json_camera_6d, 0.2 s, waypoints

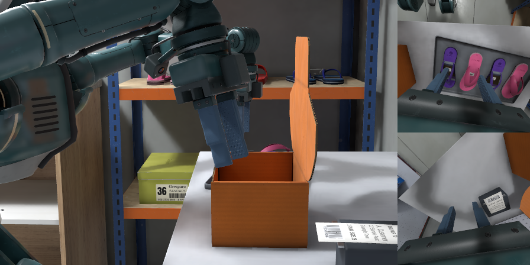R 39 25 694, 26 96 4, 45 -16 88, 40. L 103 -7 1335, 1 99 17, 26 -17 95, 68. Base. Camera 346, -1 -99 -17
{"right": {"position": [0.039, 0.025, 0.694], "rotation": [-0.853, 0.213, 0.476, 0.450, -0.159, 0.879], "gripper": 0.040}, "left": {"position": [0.103, -0.007, 1.335], "rotation": [-0.966, -0.037, 0.254, 0.257, -0.168, 0.952], "gripper": 0.068}, "base": [0.000, 0.000, 0.000]}

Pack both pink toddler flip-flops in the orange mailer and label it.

{"right": {"position": [0.049, 0.025, 0.678], "rotation": [-0.837, 0.230, 0.496, 0.473, -0.153, 0.868], "gripper": 0.040}, "left": {"position": [0.110, 0.010, 1.370], "rotation": [-0.959, -0.041, 0.279, 0.282, -0.167, 0.945], "gripper": 0.068}, "base": [0.000, 0.000, 0.000]}
